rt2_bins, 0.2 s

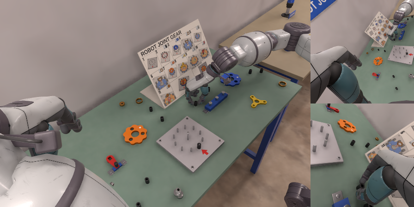R 717 -98 25, 0 -1 -100, 87 50 0, 4, tips 22 41 153, 24 76 155, 9 54 93. L 669 560 479, 0 0 -100, -61 79 0, 119, tips 21 14 152, 30 -130 154, 6 -130 154. Base. Camera 380 644 820, 45 -56 -70, -83 -55 -9

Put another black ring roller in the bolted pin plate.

0 128 129 129 128 128 128 254 128 128 128 127 128 128 128 128 128 128 128 128 128 128 128 0 128 128 128 128 128 128 128 128 128 128 128 128
